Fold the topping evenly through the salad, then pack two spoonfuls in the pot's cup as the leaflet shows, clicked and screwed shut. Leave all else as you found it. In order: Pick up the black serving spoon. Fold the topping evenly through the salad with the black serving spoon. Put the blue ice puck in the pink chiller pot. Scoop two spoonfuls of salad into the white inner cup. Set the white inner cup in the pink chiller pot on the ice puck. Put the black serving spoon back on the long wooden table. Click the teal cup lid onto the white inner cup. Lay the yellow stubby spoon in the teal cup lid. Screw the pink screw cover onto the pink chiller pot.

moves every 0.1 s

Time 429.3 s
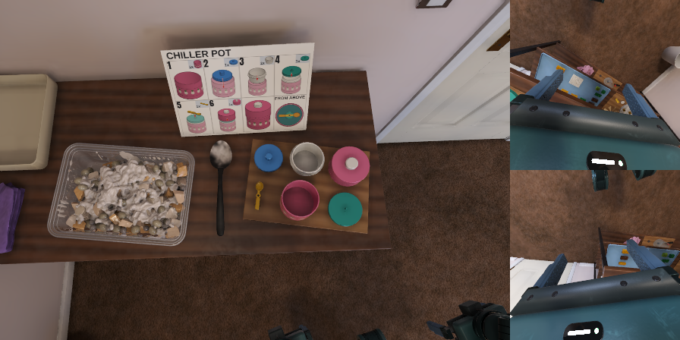C574 R624724221500600500407500464110e696681204 L516723206500600500407500463110e485681140

hold
R500498500 L500498500
R500493500e500493500 L500493500e500493500
R500487500e500486500 L500487500e500486500
R500481500e500481500 L500481500e500481500
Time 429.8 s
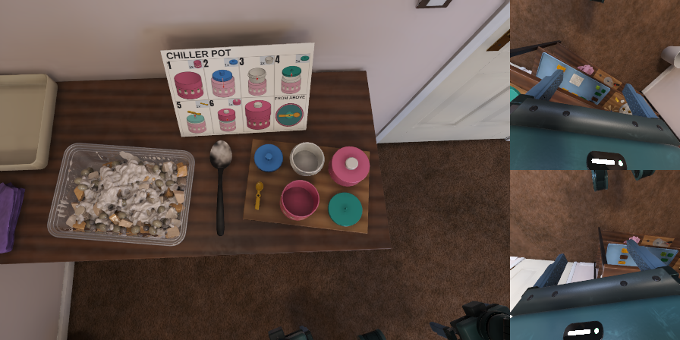C574 R624720221500600500407500464110e696678204 L516719206500600500407499463110e485678140

R500476500e499479500 L500476500e501479500
R500476500e499479500 L500476500e501479500
R500479500e500480500 L500479500e500480500
R500479500e500479500 L500479500e500480500
R500479500e500479500 L500479500e500479500
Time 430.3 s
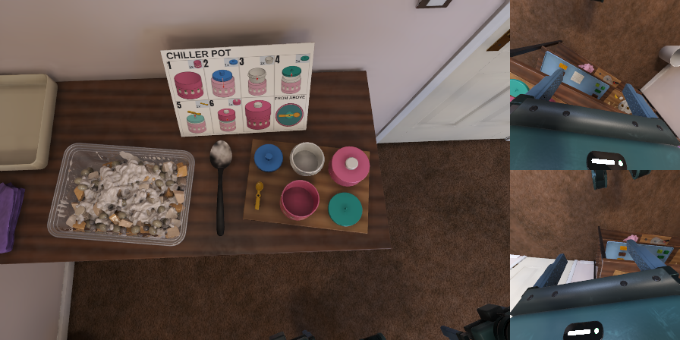C574 R624707221500600500407500464110e696667204 L516706206500600499407499463110e485667140

R500480500e500479500 L500480500e500479500
R500480500e500480500 L500480500e500480500
R500481500e500481500 L500481500e500481500
R500481500e500481500 L500481500e500481500
R500481500e500481500 L500481500e500480500
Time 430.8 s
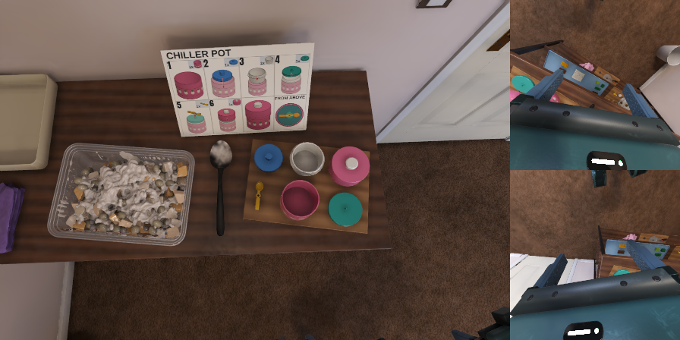C574 R624697221500600500407500464110e696656204 L516696206500600499407499463110e485656140

R500482500e500481500 L500482500e500481500
R500482500e500481500 L500482500e500481500
R500483500e500481500 L500483500e499482500
R500487500e501482501 L500487500e498483500
R500494500 L500494500e499490500
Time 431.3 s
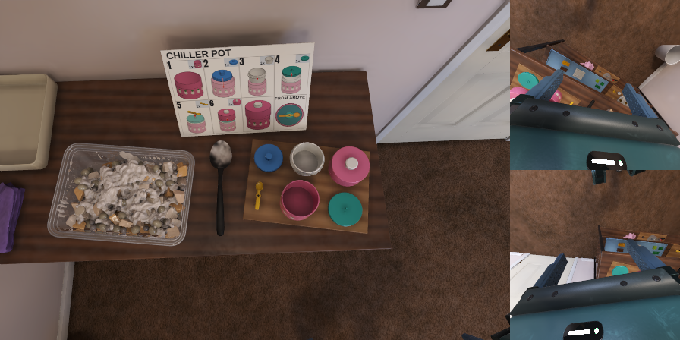C574 R624688221500600500407500464110e696645204 L516686206500600500407500463110e485645140

hold
hold
R500498500
hold
L500499500
B500501500
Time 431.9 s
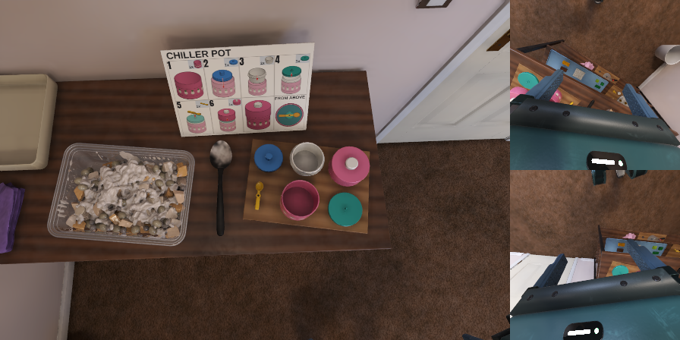C574 R624688221500600500407500464110e696645204 L516687206500600500407500463110e485645140

B501502499
B503505498
B504507497
B505509496
B507511496
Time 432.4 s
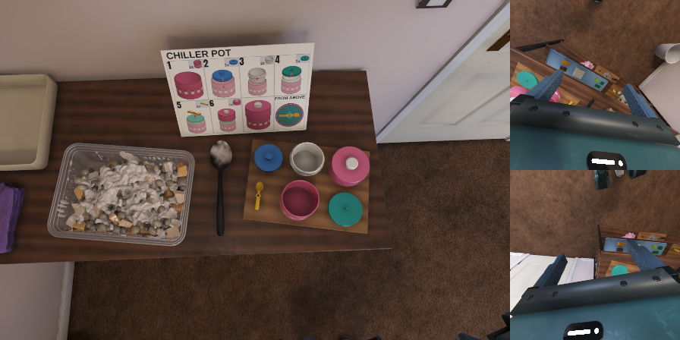C574 R622688221500600500406500465110e694645204 L514687208500600500407499464110e482645141

B508514495
B509516494
B510518493
B511519492
B512521491
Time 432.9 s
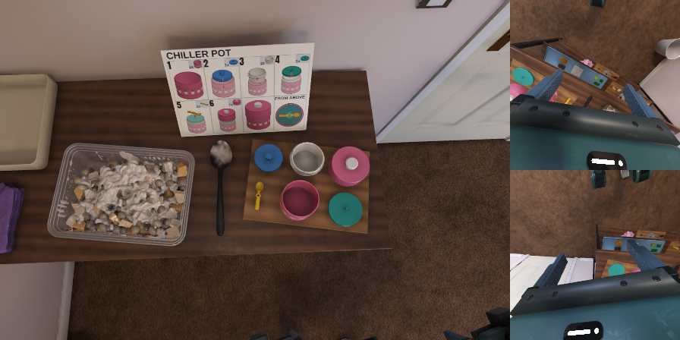C574 R614688222500600500406500467110e686645203 L506686211500600500406499466110e472645146

B514523491
B515525490
B515527489
B516529489
B517530488
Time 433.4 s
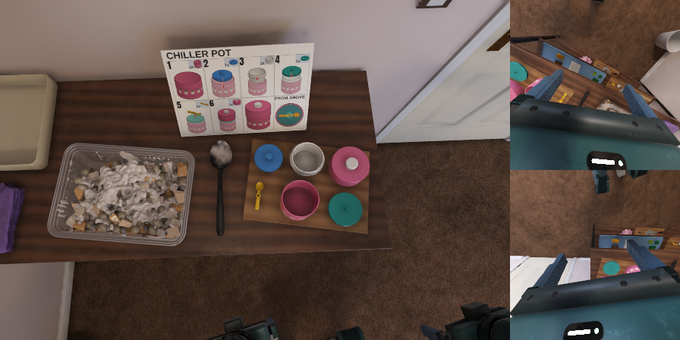C574 R603688224500600500404500471110e673645203 L495687217500600499405499469110e457645154

B518531488
B519532487
B520534487
B521535486
B521536485
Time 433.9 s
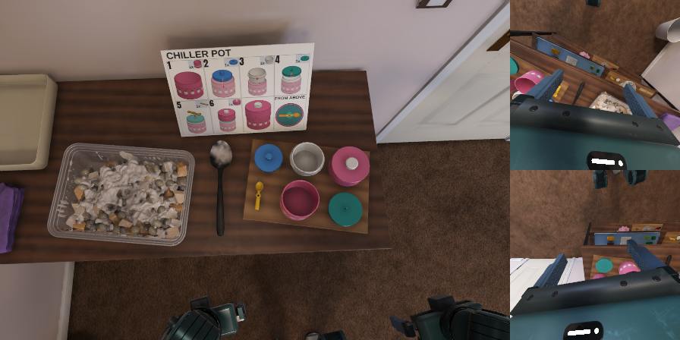C574 R588688228500600500403500475110e656645203 L480686226500600500403499474110e438645165

B521537485
B522537485
B522538485
B523539485
B523539484
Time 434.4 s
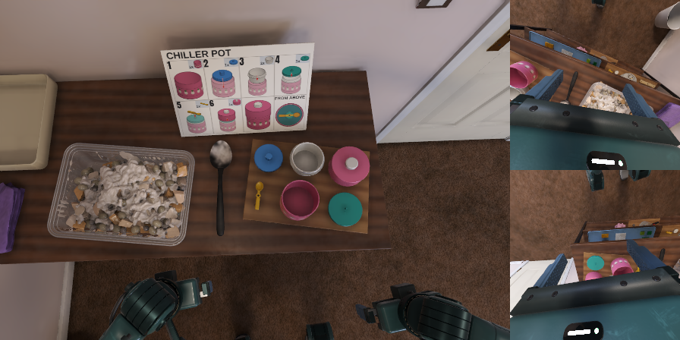C574 R569688233500600500402500481110e637645204 L461686238499600500402499480110e418645178

B523539484
B523540484
B523540484
B523540484
B523539485
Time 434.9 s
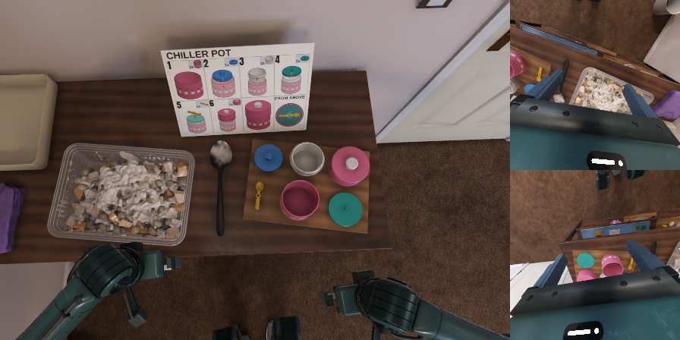C574 R551688239500600500401500488110e618645206 L443686251500600500401499486110e397645194

B523539485
B523539485
B522538484
B522537485
B521537485
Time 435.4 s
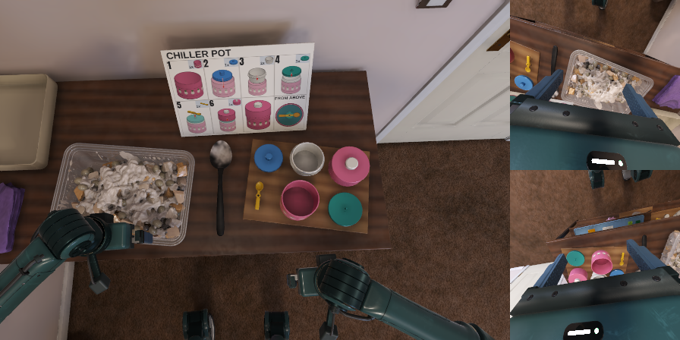C574 R534688246500600500400500493110e599645209 L427686264500600500400499492110e377645210

B521536486
B520535486
B519533487
B519532487
B518531488
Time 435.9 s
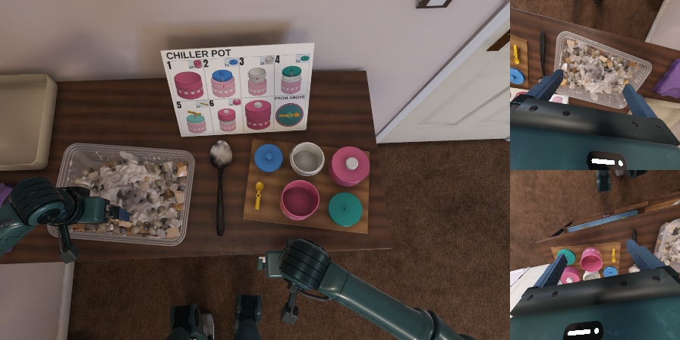C574 R520688253500600500400500499110e582645213 L414686277499600500400499497110e361645225

B517530488
B516528489
B515526490
B514524490
B513523491
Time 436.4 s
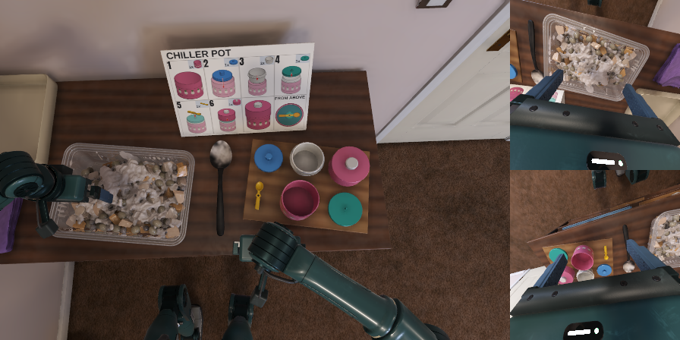C574 R508688259500600500400500503110e569645216 L403687287500600500400500502110e348645238

B512521492
B511519492
B510517493
B509515494
B508513495
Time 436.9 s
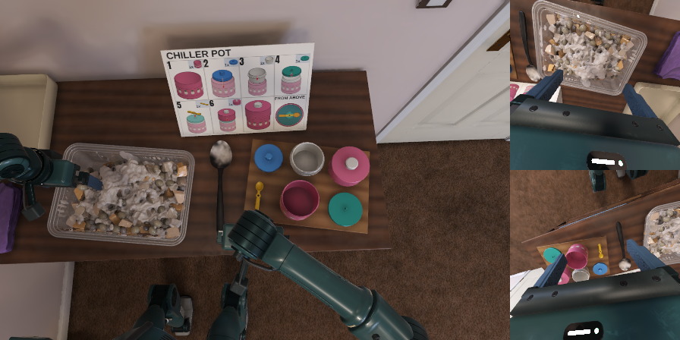C574 R501688264500600500400500506110e560645219 L396687295499600500400500504110e340645247

B506511496
B505509497
B504507497
B502504498
hold
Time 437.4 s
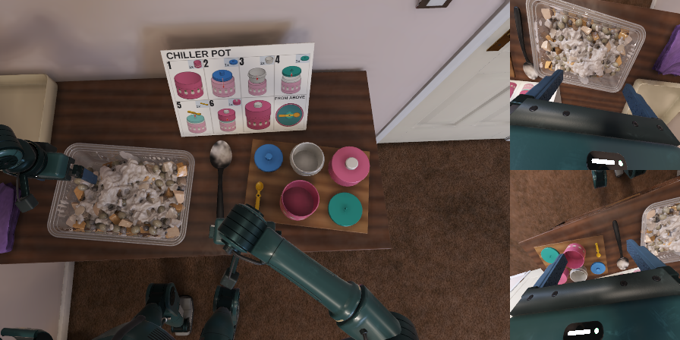C574 R497688266500600500400500507110e556645220 L393687298500600500400500506110e337645251

hold
hold
hold
R501503500501507501460
R504505500501516503460
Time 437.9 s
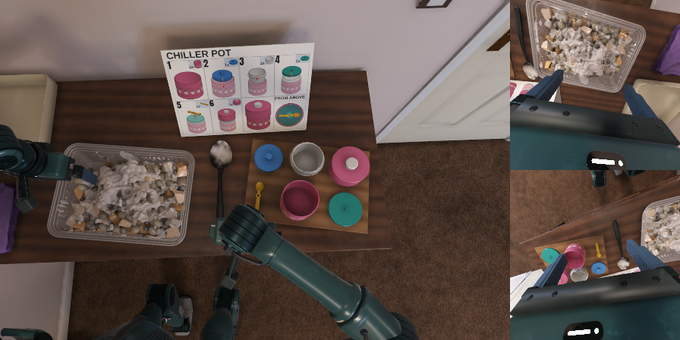C574 R497688266500600500400500508110e556645220 L393687298499600500400500506110e337645251

R507508500502525505460
R508511500503532506460
R509514499503540508460e515514479
R511516499502546510500e516518476
R512517499501549512500e516523476
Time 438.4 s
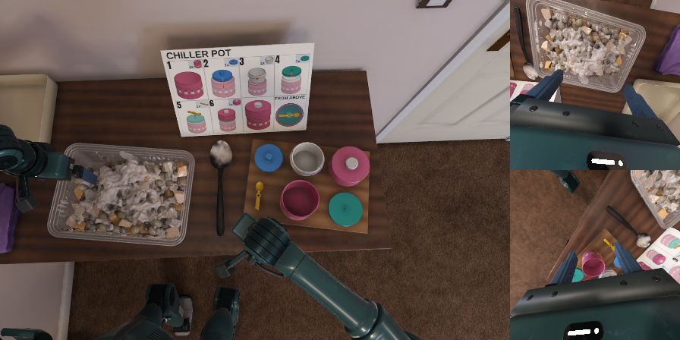C574 R502695266489599509429486569063e563653211 L393687298500600500400500506110e337645251

R512517500500549513500e515526477
R512516500499549515500e513528476
R512516500497548516500
R512516500496548517500
R512517500494547518500
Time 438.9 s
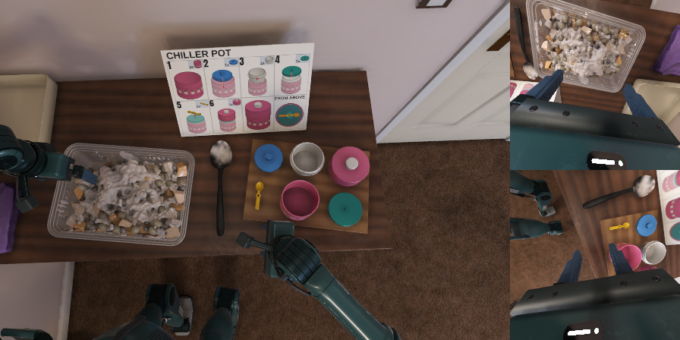C574 R509704265475594523518481597050e570669198 L393686298500600500400500506110e337645251

R512516499493546520500
R512516499491545521500
R512516499490544523500
R512515500489544524500e497534473
R512515500488542524500e495533474
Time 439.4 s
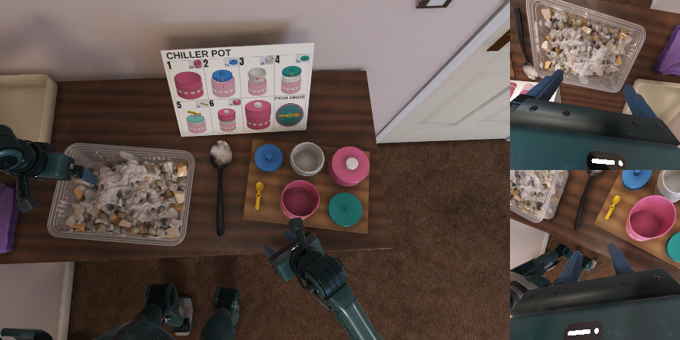C574 R516713265462586534586519548050e571688183 L393687298500600500400500506110e337645251

R512514500488539523500e493529477
R510513500488534521500e493523480
R508511500490528518500
R506507500493520513500
R504505500495513509500
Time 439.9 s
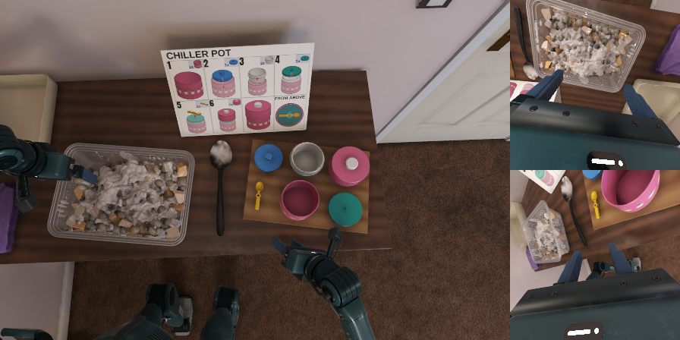C574 R521719265455578543583554489050e567699173 L394686298500600500400500506110e337645251

hold
R501501500499502501500
hold
hold
hold
L501500501501500500500
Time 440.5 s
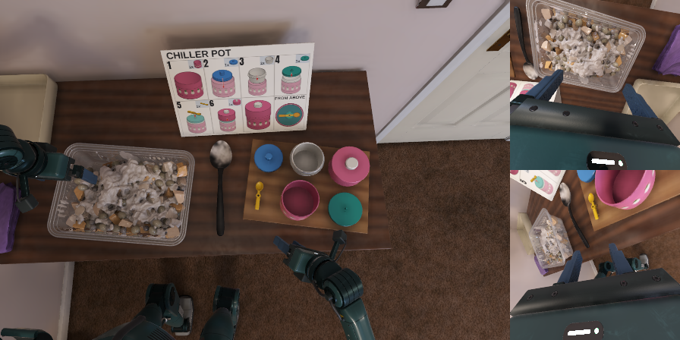C574 R522720265454577544580557483050e567700172 L393686298499600500400499506110e337645251

L503498503503501499500
L507496506505503499500
L510494510508505498500
L514492514510506498500
L517489516513507497500e504501504
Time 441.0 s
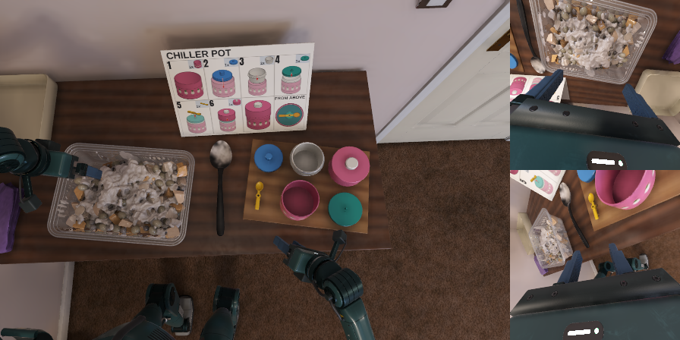C574 R522720265454577544580557483050e567700172 L397685301502600509401501511110e338644251

L520487519516508497500e503503505
L523486521518508497500e504503505
L525485522519508497500
L527485522520508498500
L528485521521508498500
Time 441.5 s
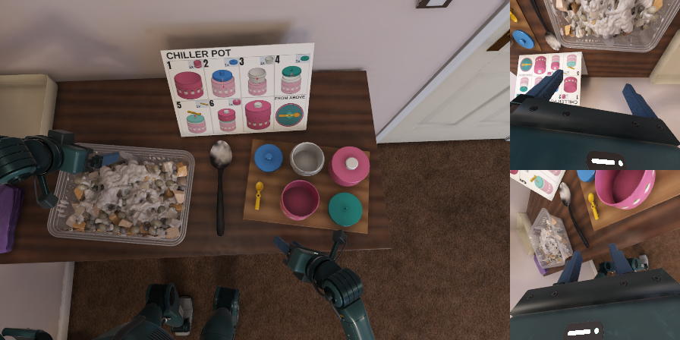C574 R522720265454577544580557483050e567700172 L409677313510592539403500526110e341644254

L530487520521508498500e508503507
L532490519521507498500
L535492517522508498500
L539493513522509498500
L542494508521510497500
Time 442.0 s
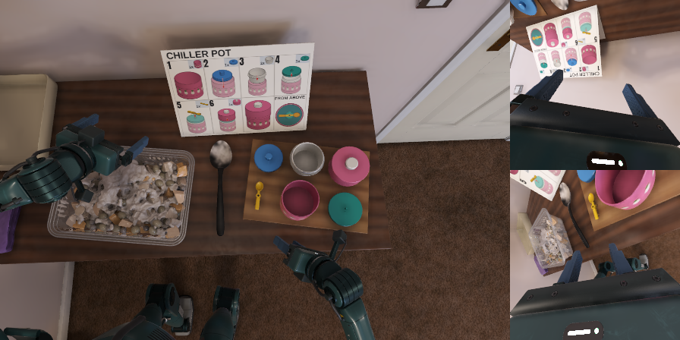C574 R522720265454577544580557483050e567700172 L429671323523566572409488539110e347645258

L545496503520513496500e513503508
L550497497520516495500e513502507
L553496490520519495500e514503508
L556495482519521495500e515504508
L558494474518524495500e516504508
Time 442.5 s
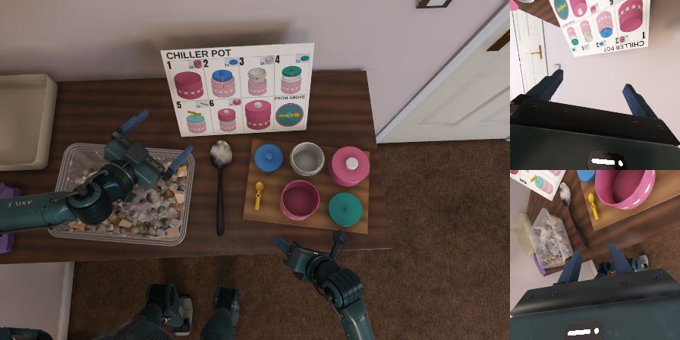C574 R522720265454577544580557483050e567700172 L457668320551533579423477559110e355647263

L558493466517527496500e516504507
L556494459517530497500e516504507
L553496453517531498500e516505507
L548499449517532500500e516505506
L542505446517532504500e516504505
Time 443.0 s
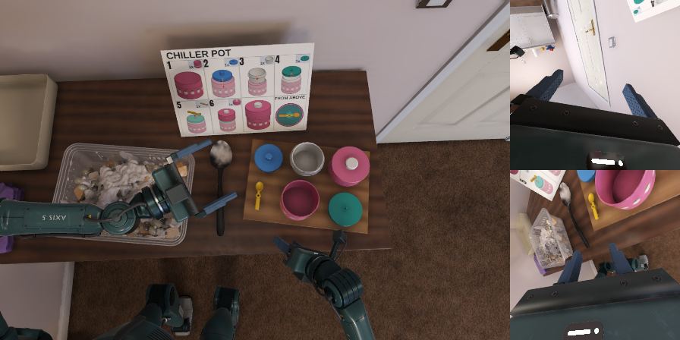C574 R522720265454577544580557483050e567700172 L487665297588509546462456582110e365649266

L535512445517532507500e517504505
L527519447517531510500e517505505
L519529451518530513500e516505504
L512536456518528516500e517505504
L504545463519525519500e517504503
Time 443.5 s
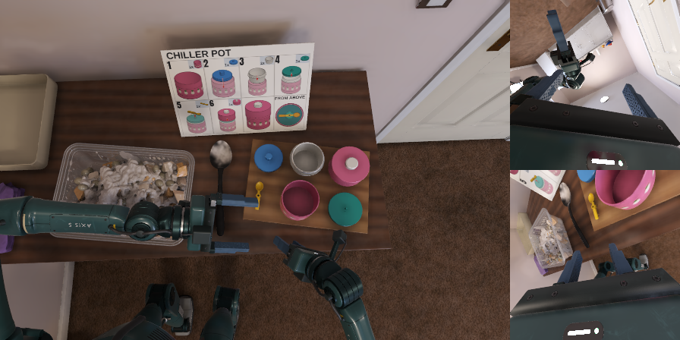C574 R522720265454577544580557483050e567700172 L501678269597524495521429567110e374651269

L497549472519522521500e517503502
L492552482520519523500e517504502
L487552493520516524500e517504502
L483551503521513524500e516504501
L481547512522510524500e517503500
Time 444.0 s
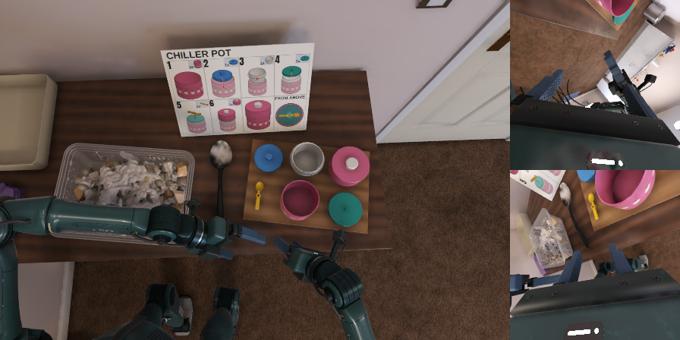C574 R522720265454577544580557483050e567699172 L497706261573566482569431524110e383653270

L480540520522507523500e516503500
L479533527522504522500e515503500
L479527532523502521500e515503499
L480519535523500520500e514503499
L482512536522498518500e513503499
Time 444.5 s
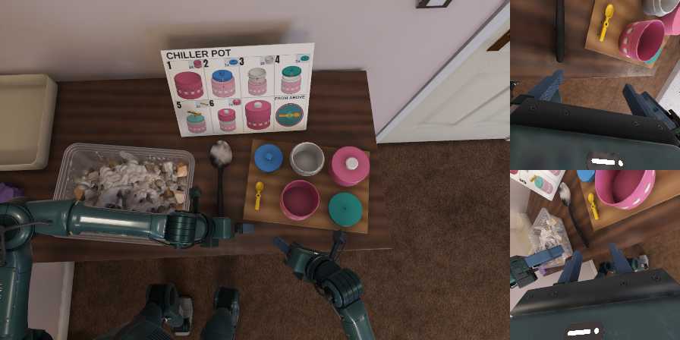C574 R522720265454577544580557483050e567700172 L486723276539591512592462495110e391656270

L483505535522497515500e512503499
L485500535521496513500e511504499
L487495532520495512500e511502498
L489492529519495510500e511502498
L491489526518495508500e509501498
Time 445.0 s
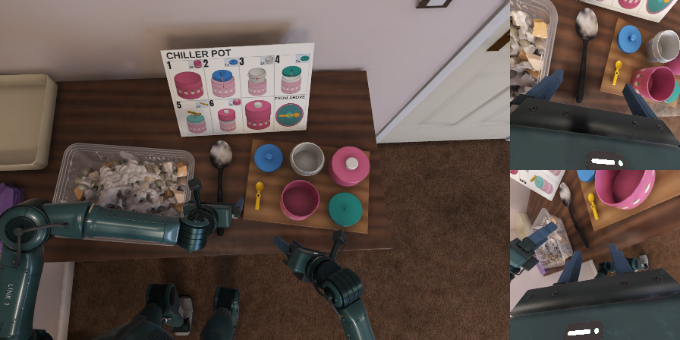C574 R522720265454577544580557483050e567700172 L478723294514586549599488493110e397657269

L492488523516495507500e507503499
L493487519515496506500e507502499
L494488515513496504500e506501499
L495489512511496503500e505501499
L497491510509497502500e504502499
